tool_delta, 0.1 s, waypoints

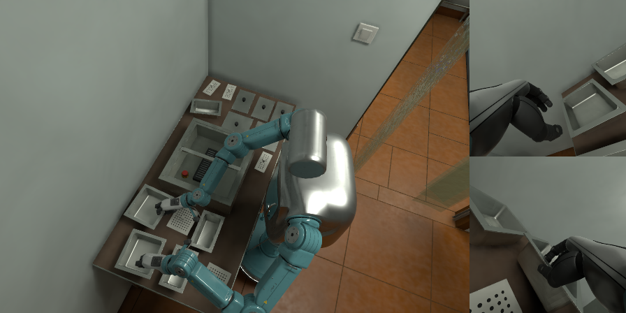R -238 1358 497, -44 90 -1, -90 -44 -6, 0, tips 25 48 119, 24 59 123, 4 51 116. L -230 1218 237, -20 98 2, 97 20 -11, 41, tips 15 -19 124, 21 -75 126, 4 -75 125. Base. Camera 1426, 6 86 51, 100 -7 0

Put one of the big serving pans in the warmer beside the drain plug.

R499512475498500499500t490529481i496479489m502488491 L500500501500500501499t500500500i500501500m500500500 B500500500
